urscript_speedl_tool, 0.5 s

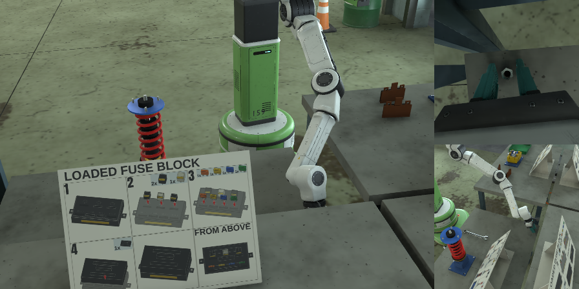R 283 1058 1083, 12 88 -46, -97 1 -24, 33. Base. Camera 1079, -2 53 85, 100 4 0

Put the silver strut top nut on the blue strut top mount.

speedl(in_tool([0.000, 0.000, 0.001, 0.00, 0.00, 0.00]), a=5)
rq_move(249)
set_base([0.000, 0.000, 0.000])
